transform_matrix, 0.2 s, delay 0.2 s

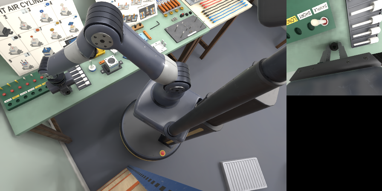R 508 260 815, 1 0 -100, -39 -92 -1, 27. Base. Camera 76 396 1608, 10 -40 -91, -85 -52 13
matrix: 0.919 -0.395 0.006 0.508 -0.395 -0.919 0.004 0.260 0.004 -0.006 -1.000 0.815; gripper: 0.027
base: 0.000 0.000 0.000

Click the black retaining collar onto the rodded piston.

matrix: 0.919 -0.395 0.007 0.506 -0.395 -0.919 0.005 0.244 0.004 -0.007 -1.000 0.880; gripper: 0.000
